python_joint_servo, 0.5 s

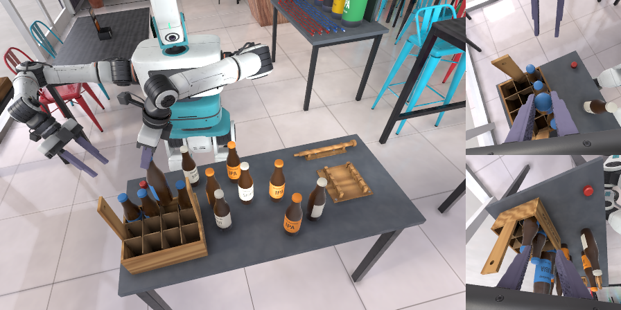R joints 129 73 -119 106 -54 69 -43, 453 -253 297, 18 55 -82, -94 33 1, 48. L joints 120 11 -102 67 -45 77 -42, 502 -54 372, -3 -42 -91, -100 8 0, 29. Torso joints 352. Base. Camera 1031 239 936, -68 -5 -73, 1 100 -7
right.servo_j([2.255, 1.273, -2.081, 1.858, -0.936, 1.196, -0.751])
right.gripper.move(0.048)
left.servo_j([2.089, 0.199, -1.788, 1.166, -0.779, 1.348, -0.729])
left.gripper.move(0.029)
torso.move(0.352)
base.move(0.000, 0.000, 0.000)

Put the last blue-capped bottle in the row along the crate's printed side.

right.servo_j([2.255, 1.275, -2.081, 1.860, -0.937, 1.195, -0.751])
left.servo_j([2.046, 0.223, -1.815, 1.241, -0.810, 1.273, -0.720])
left.gripper.move(0.000)
